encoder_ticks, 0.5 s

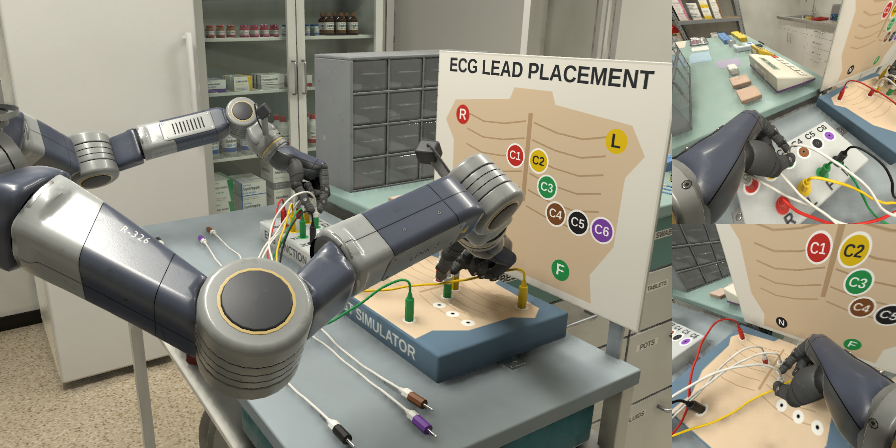R joints 42 71 -62 55 92 -63 3, 662 -217 83, -9 57 -82, 99 16 0, 5, tips 15 32 124, 15 61 126, 7 44 74, -10 41 66, -21 39 60. L joints 38 70 -61 56 91 -64 2, 654 174 79, -13 -56 -82, -97 25 -1, 0, tips 18 -38 124, 16 -55 125, 7 -44 69, -10 -41 62, -21 -40 56. Torso joints 527. Base. Camera 108 -844 422, 48 82 -31, 86 -51 -1
2523,2858,1338,2674,3097,1332,2086,5,15,32,124,15,61,126,7,44,74,-10,41,66,-21,39,60,2484,2841,1349,2689,3089,1325,2072,0,18,-38,124,16,-55,125,7,-44,69,-10,-41,62,-21,-40,56,527,0,0,2048

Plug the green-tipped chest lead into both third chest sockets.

2520,2863,1340,2670,3098,1329,2088,5,15,33,124,15,61,126,6,44,74,-10,41,66,-21,39,60,2483,2844,1348,2689,3083,1318,2078,0,16,-40,124,16,-54,125,7,-44,70,-10,-40,62,-21,-40,56,526,0,0,2048
